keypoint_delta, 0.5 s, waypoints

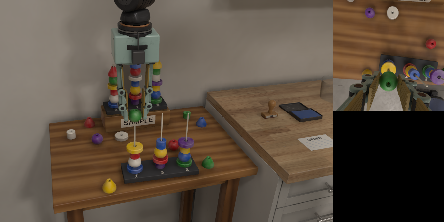R -72 480 883, 0 100 0, 97 0 25, 41. Base. Camera 720, 2 47 88, 100 -5 0

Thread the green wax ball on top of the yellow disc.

R500523500506500501495500498 B500500500
